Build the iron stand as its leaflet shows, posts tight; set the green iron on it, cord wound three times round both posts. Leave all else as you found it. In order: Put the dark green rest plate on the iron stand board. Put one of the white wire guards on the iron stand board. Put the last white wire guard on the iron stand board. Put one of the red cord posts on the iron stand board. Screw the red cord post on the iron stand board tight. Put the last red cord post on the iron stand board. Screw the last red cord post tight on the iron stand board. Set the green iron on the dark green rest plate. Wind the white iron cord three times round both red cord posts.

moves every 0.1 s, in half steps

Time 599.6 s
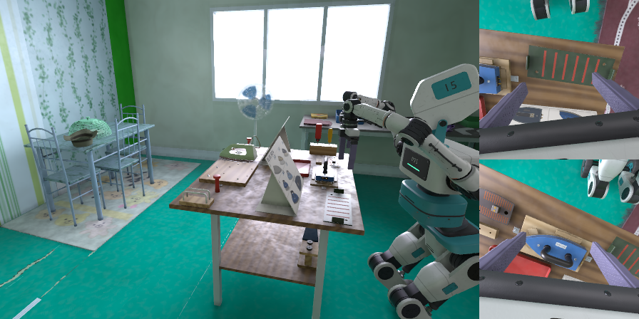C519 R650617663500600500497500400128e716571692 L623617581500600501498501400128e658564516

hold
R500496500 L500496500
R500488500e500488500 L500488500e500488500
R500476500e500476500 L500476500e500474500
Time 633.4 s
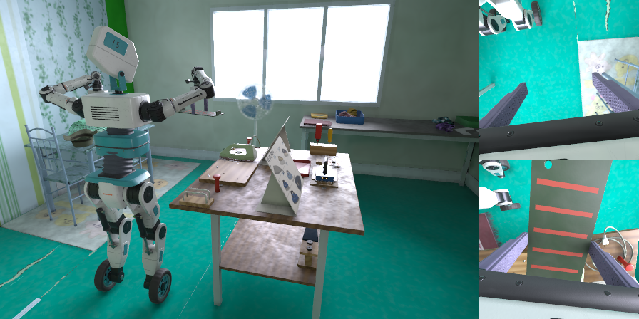C519 R433587759500600500555500584120e454542694 L264594765501600500404501527128e207552728

B569500500
B569500500
B568500500
B565500500
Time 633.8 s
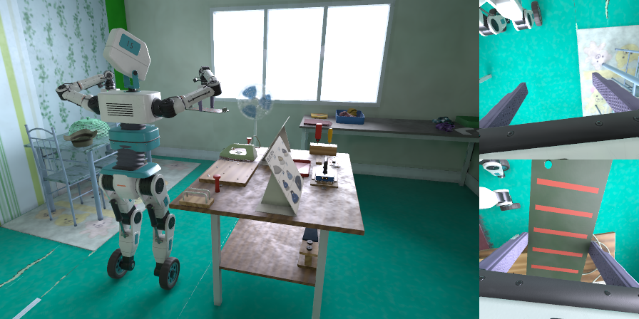C519 R443587793500600500555500584120e463542724 L274594798501600500404501527128e216552758

B562500500
B558500500
B553500500
B548500500
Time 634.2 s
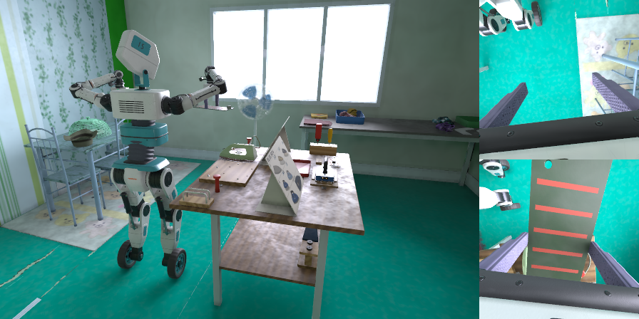C519 R449587815500600500555500584120e470542749 L280594821500600500404501527128e223552783

B541500500
B534500500
B526500500
B518500500
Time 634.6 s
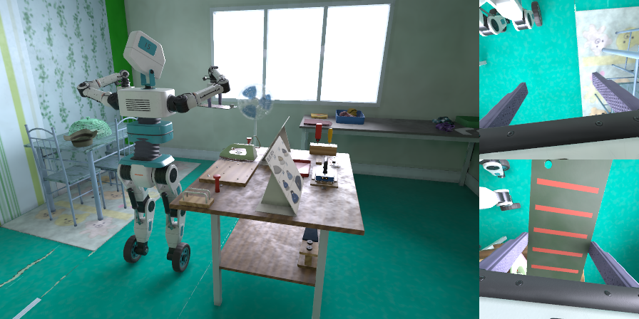C519 R454587833500600500555500584120e474542764 L285594839500600500404501527128e227552798

B510500500
B503500499
B500500494
R499494497 B501500486
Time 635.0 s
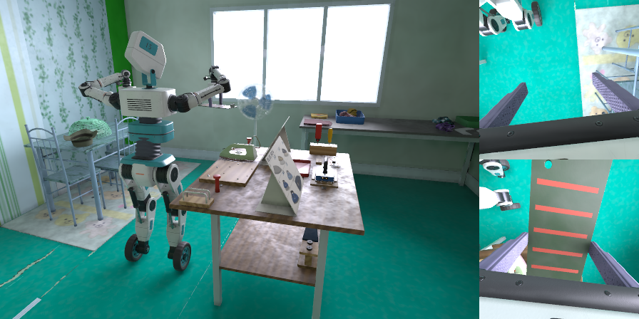C519 R455587835500600500555500583120e475542765 L286594841501600500404501527128e228552801

B504500477
B505500469
R501498498 B506500462
B507500456
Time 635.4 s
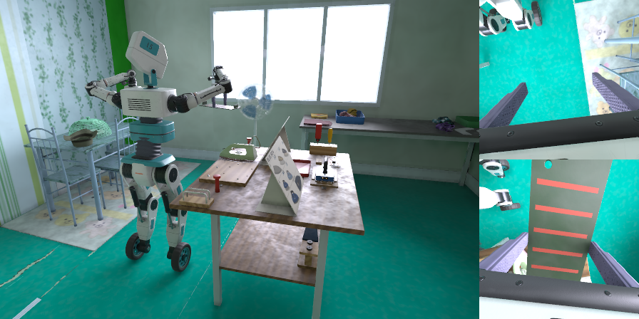C519 R465587826500600500563500578120e478542755 L297594848501600500407501536128e235552813

R501496498 L500500500 B508500449
L502500501 B509499443
B509499438
R501496498 B510499433
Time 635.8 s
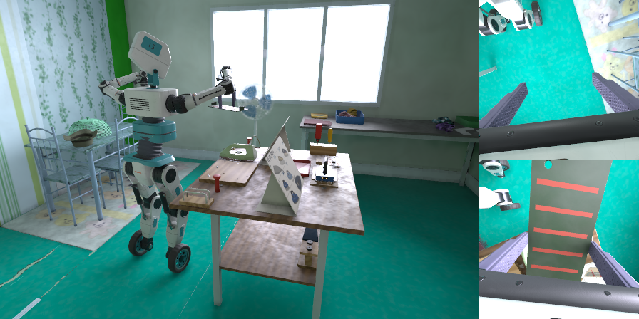C519 R478587811500600500574500568120e481542736 L316594858501600500413501550128e252552835

L500500500 B511500428
B511500425
B511499422
R499496497 B512499420
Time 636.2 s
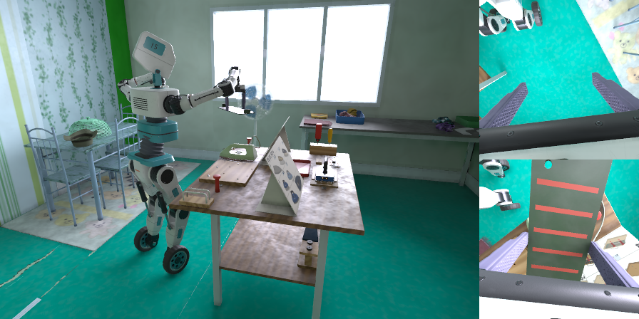C519 R495587781500600500588500547120e480542710 L350594867500600500429501570128e280552860

B512499419
B512499419
B512499419
B512499420
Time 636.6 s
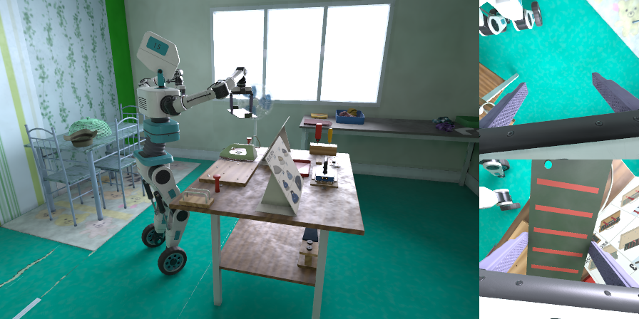C519 R504587747500600500597500523120e471543683 L385594868500600499448501586128e315552878

B511499422
B511499425
B511499428
B510499433
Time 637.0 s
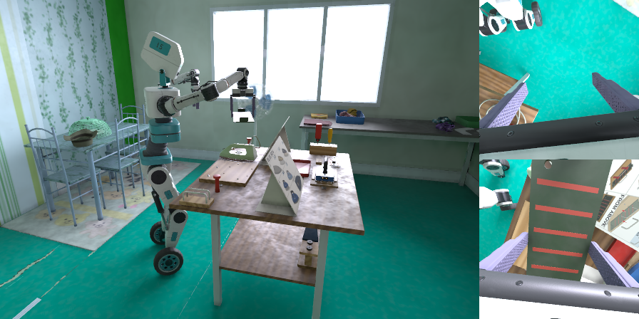C519 R505587719500600500600500503120e458543661 L413594862500600500467500594128e351552887

R499496502 B509500438
B508500443
L497500501 B507500448
B507500455
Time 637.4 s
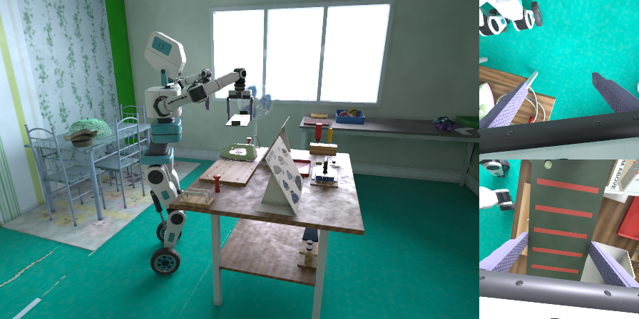C519 R500587692500600500598500482120e444542646 L439594850500600500487500599128e379552887

B506500462
B505499469
R499496502 L497500501 B503499477
R499496502 B502500485
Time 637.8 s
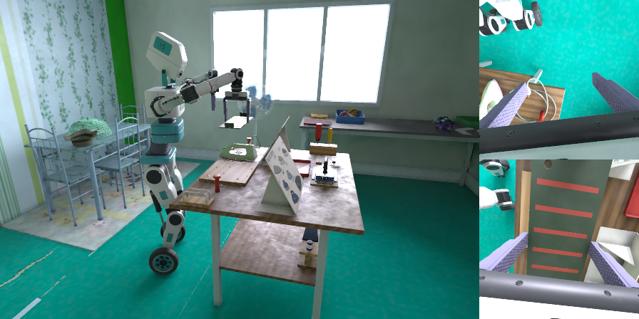C519 R496587679500600500596500473120e436542639 L451594842500600500497500600128e395552886

R500496504 L497500503 B501501493
hold
hold
hold
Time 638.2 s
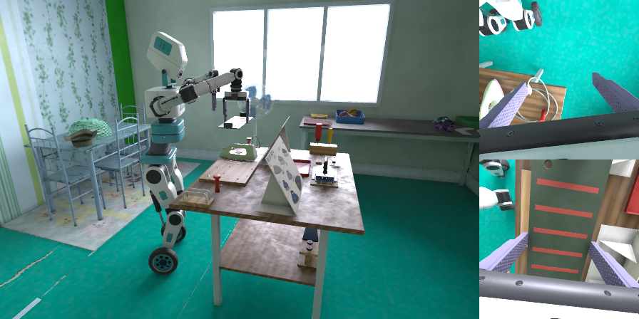C519 R495587678500600500596500472120e435542639 L452594842500600499498501600128e396552886

hold
hold
hold
R500510500
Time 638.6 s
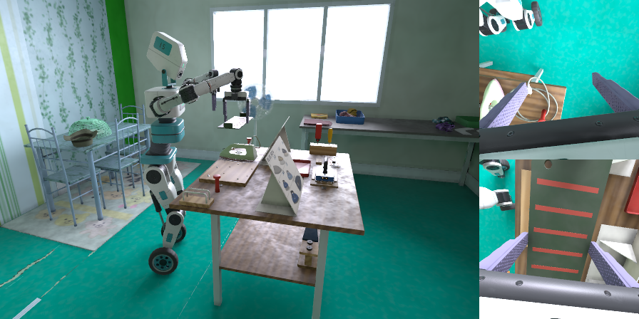C519 R495588678500600500596500471120e435542639 L452594842500600499498501600128e396552886

R502526501
R504554502
R505576504
R505592504
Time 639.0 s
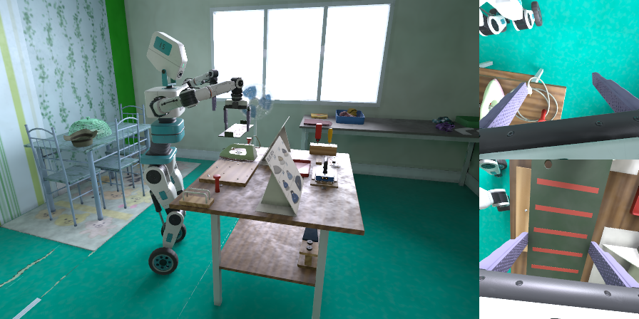C519 R496602679500600500596500471120e435547637 L452594842500600499498501600128e396552886

R506598502
R506602502
R505602504e502534494
R503602503e503534497
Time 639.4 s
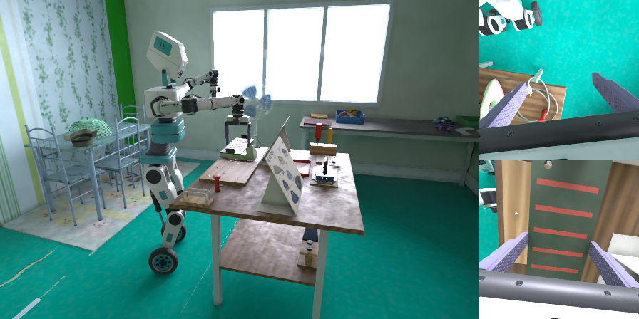C519 R498626679500600500596500471120e436556635 L452594842500600499498501600128e396552886

R502600501e506536500
R502594501e507532503
R502582501
R499558502
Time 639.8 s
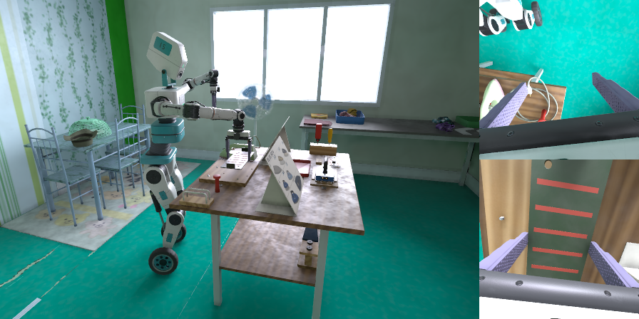C519 R498646679500600500596500471120e438564636 L452594842500600499498501600128e396552886

R499534502
R500512500
hold
hold
hold
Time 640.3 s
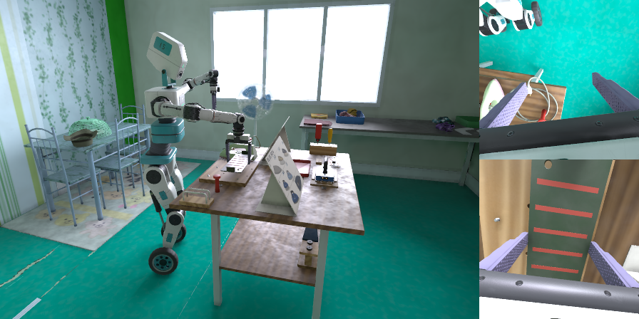C519 R498649679500600500596500471120e438566636 L452594842500600499498501600128e396552886

hold
hold
hold
R499494502
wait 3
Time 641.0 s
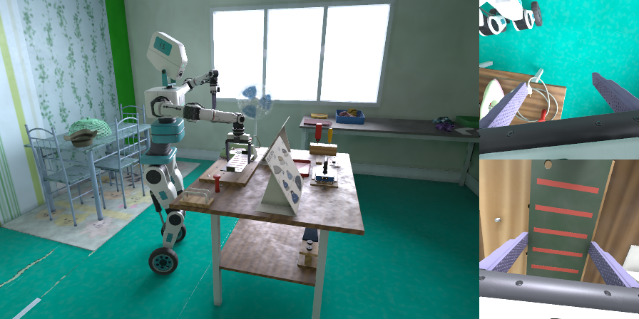C519 R498649680500600500596500471120e438566636 L452594842500600499498501600128e396552886

R498506499
R499516497
R495526496
R495534496
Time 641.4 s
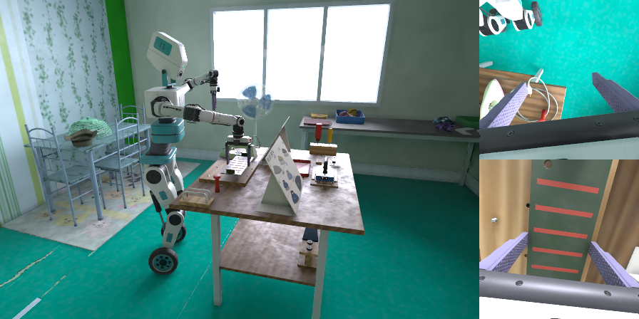C519 R497654679500600500596500471120e438568636 L452594842500600499498501600128e396552886

R495532496
R497524497500498500500
R500518500
R499514502
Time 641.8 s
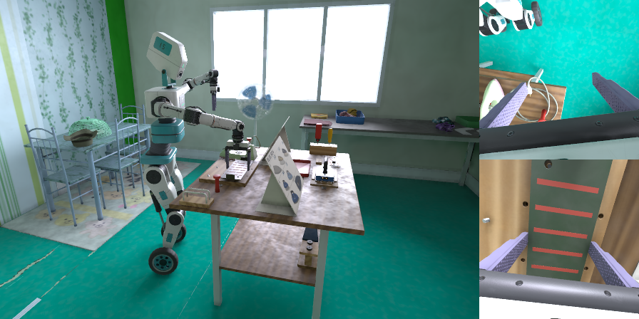C519 R497660679500600500596500472120e438571637 L452594842500600499498501600128e396552886

R499512502
R500510500
hold
hold
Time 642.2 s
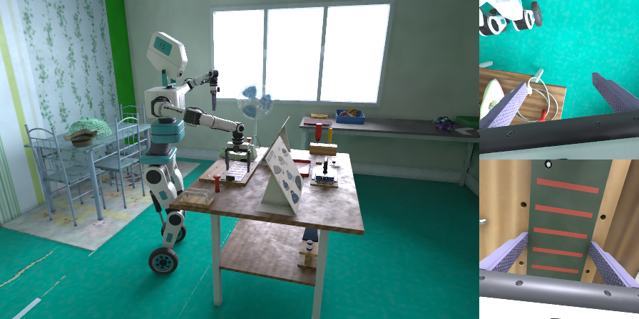C519 R497663679500600500596500472120e439572637 L452594842500600499498501600128e396552886

hold
R500500500500500500510
hold
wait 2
R498498499
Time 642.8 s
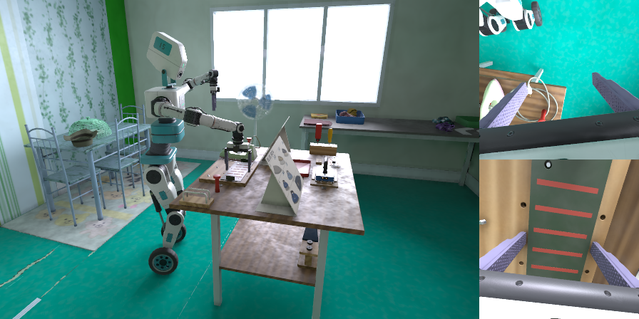C519 R497662679500600500596500472128e439572637 L452594842500600499498501600128e396552886

R498488499
R500472500
R500446500
R498424499
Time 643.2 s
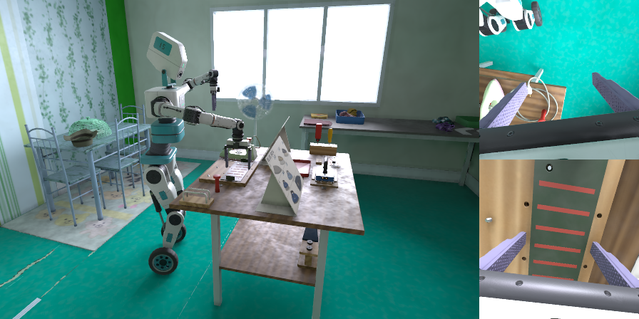C519 R497656679500600500596500472128e438569636 L452594842500600499498501600128e396552886

R494414493500504500500
R490414483500510500460
R479432463499520502460e468468473
R470456446499528502460
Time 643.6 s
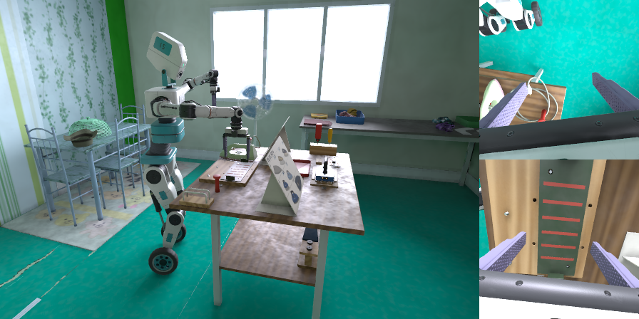C519 R495638674501600500593499464128e433562631 L452594842500600499498501600128e396552886

R464480437499532502500
R461496432500534500460
R460502429500536500460
R460502429499536502460
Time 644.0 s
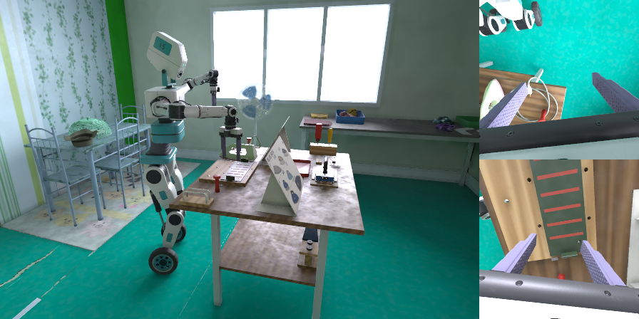C519 R486636659501600500581499441088e420562623 L452594842500600499498501600128e396552886

R460502429499536502460
R460504429500536500460
R460502429500536500470
R460502429499536502500
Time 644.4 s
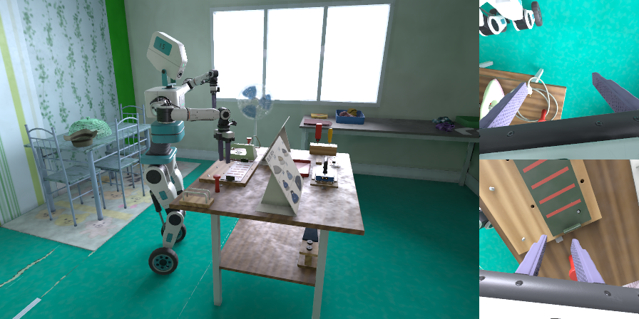C519 R478636646501600500564500423048e407564617 L452594842500600499498501600128e396552886

R460502429499536502500
R460502429500536500500
R459502427500536500500
R459504427500536500500
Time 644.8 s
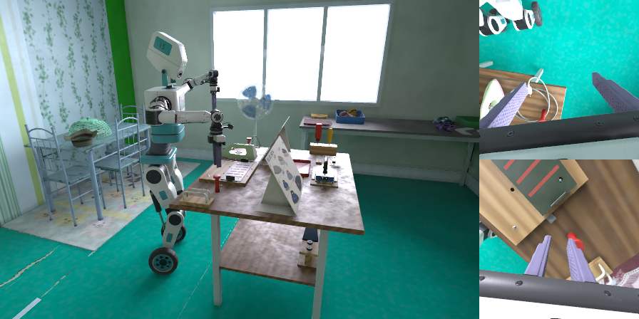C519 R468637628500600500537500407032e394567614 L452594842500600499498501600128e396552886

R460504429499536502500
R460502429499536502500
R460502429500536500500
R460502429498536499500
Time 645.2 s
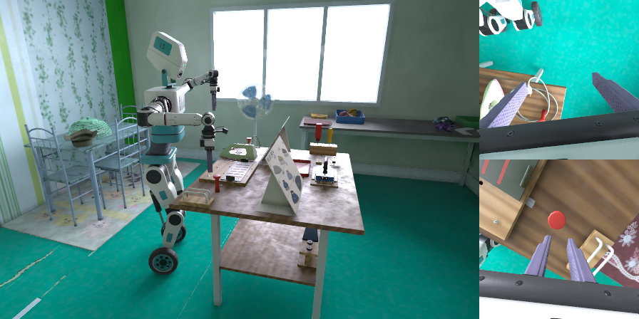C519 R459637612500600501510501401032e384568613 L452594842500600499498501600128e396552886

R460502429497536501500
R460502429499536502500e471510503
R462502434500534500500e474512504
R466502440500530500500
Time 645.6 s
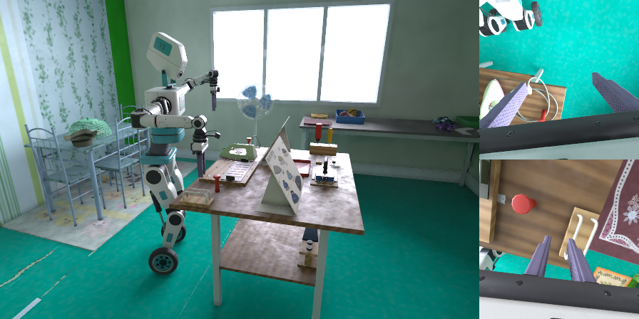C519 R451638597500600501483501401032e377570613 L452594842500600499498501600128e397553886

R477502458498522499500
R485502474497512501500
R494500489499506502500
R499500497500502500500
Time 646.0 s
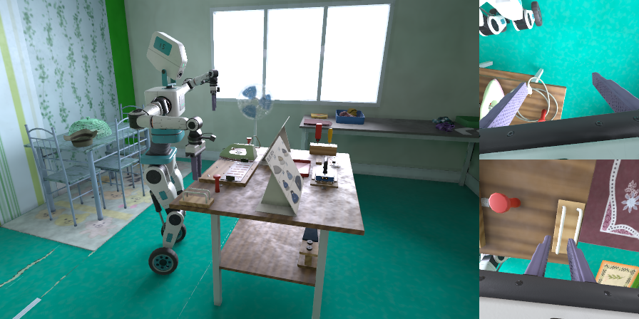C519 R447638590500600500471500404032e376570613 L452594842500600499498501600128e396552886

hold
hold
R500510500
R501524498
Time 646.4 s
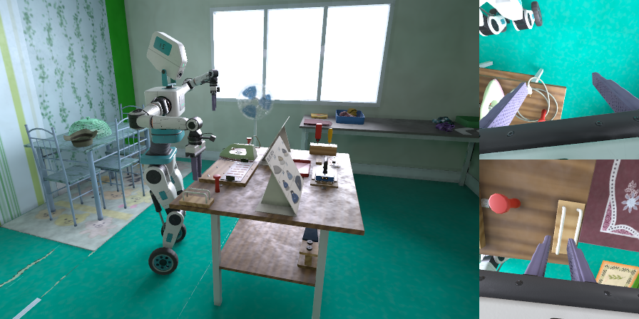C519 R447639590500600500471500404032e375570613 L452594842500600499498501600128e396552886

R500542496
R500556496
R500556496
R501548498
